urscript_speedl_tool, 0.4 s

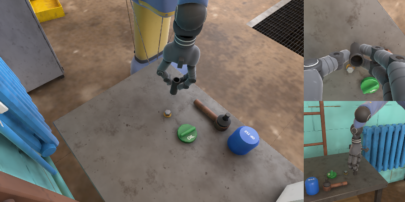R 106 533 440, 0 100 0, 99 0 -15, 16, tips 0 -19 176, 15 19 177, -15 20 178. Camera 1388, 3 83 55, 100 -4 0

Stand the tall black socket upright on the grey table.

speedl(in_tool([-0.045, -0.148, 0.003, 0.00, 0.00, 0.00]), a=5)
rq_move(253)
set_thumb([0.000, 0.000, 0.000])
set_index([0.000, 0.000, 0.000])
set_middle([0.000, 0.000, 0.000])
